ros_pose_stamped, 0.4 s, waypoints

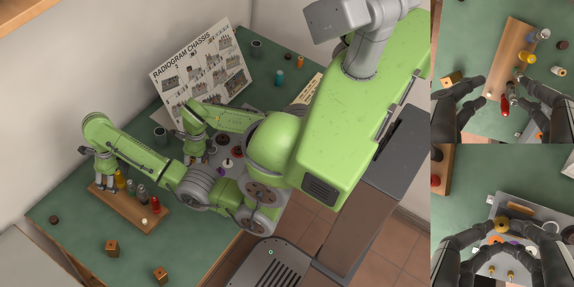R 415 50 127, -1 0 -100, 35 -94 -1, 18, tips 19 -18 146, 18 16 146, -18 6 142, -18 -6 142. L 551 282 184, 0 -1 -100, 33 -94 0, 50, tips 18 33 147, 18 -33 147, -18 -33 147, -18 33 147. Base. Camera -115 659 1341, 35 -47 -81, -79 -61 1
right_pose: {position: {x: 0.4149, y: 0.0502, z: 0.1272}, orientation: {x: -0.984, y: -0.175, z: 0.002, w: 0.003}}
right_gripper: {position: 0.0182}
right_thumb: {thumb_x: 0.0186, thumb_y: -0.0178, thumb_z: 0.1458}
right_index: {index_x: 0.0184, index_y: 0.0165, index_z: 0.1459}
right_middle: {middle_x: -0.0184, middle_y: 0.0056, middle_z: 0.1423}
right_ring: {ring_x: -0.0184, ring_y: -0.0056, ring_z: 0.1420}
left_pose: {position: {x: 0.5510, y: 0.2818, z: 0.1844}, orientation: {x: 0.986, y: 0.168, z: -0.001, w: 0.003}}
left_gripper: {position: 0.0500}
left_thumb: {thumb_x: 0.0184, thumb_y: 0.0331, thumb_z: 0.1468}
left_index: {index_x: 0.0184, index_y: -0.0328, index_z: 0.1467}
left_middle: {middle_x: -0.0184, middle_y: -0.0328, middle_z: 0.1467}
left_ring: {ring_x: -0.0184, ring_y: 0.0328, ring_z: 0.1467}
base: {forward: 0.0000, left: 0.0000, turn_left: 0.000}

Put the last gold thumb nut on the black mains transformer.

right_pose: {position: {x: 0.4145, y: 0.0588, z: 0.1265}, orientation: {x: -0.998, y: 0.066, z: 0.003, w: 0.002}}
right_gripper: {position: 0.0031}
right_thumb: {thumb_x: 0.0186, thumb_y: -0.0027, thumb_z: 0.1398}
right_index: {index_x: 0.0184, index_y: -0.0055, index_z: 0.1359}
right_middle: {middle_x: -0.0184, middle_y: -0.0053, middle_z: 0.1372}
right_ring: {ring_x: -0.0184, ring_y: 0.0044, ring_z: 0.1371}
left_pose: {position: {x: 0.5513, y: 0.2818, z: 0.1843}, orientation: {x: 0.986, y: 0.168, z: -0.001, w: 0.002}}
left_gripper: {position: 0.0504}
left_thumb: {thumb_x: 0.0184, thumb_y: 0.0336, thumb_z: 0.1465}
left_index: {index_x: 0.0184, index_y: -0.0330, index_z: 0.1470}
left_middle: {middle_x: -0.0184, middle_y: -0.0330, middle_z: 0.1470}
left_ring: {ring_x: -0.0184, ring_y: 0.0330, ring_z: 0.1470}
